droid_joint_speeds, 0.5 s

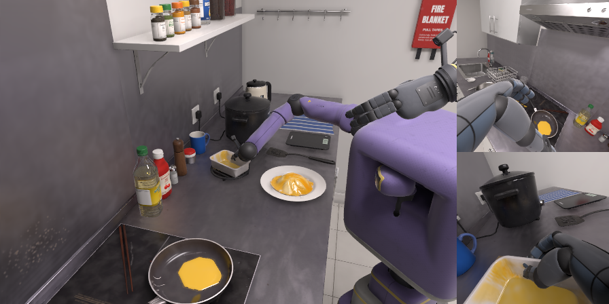R joints 101 81 -126 93 -134 93 24, 358 -699 45, 37 -68 -63, -92 -35 -17, 0, tips 17 32 105, 26 44 106, 7 44 106. L joints 112 25 -39 96 75 -99 100, 459 74 553, 15 -77 -62, -97 -22 4, 83, tips 17 11 104, 26 -92 107, 7 -92 107. Torso joints 367. Camera 961 486 784, -38 -79 -47, -90 44 -2

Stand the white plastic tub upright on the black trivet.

[0.00, 0.00, 0.00, 0.00, 0.00, 0.00, 0.00, 0.54, -0.006, -0.089, 0.013, 0.000, 0.080, 0.015, 0.000, 0.068, 0.007, 0.00, 0.00, 0.00, 0.00, 0.00, 0.00, 0.00, 0.00, 0.000, 0.000, 0.000, 0.000, 0.000, 0.000, 0.000, 0.000, 0.000, 0.000]
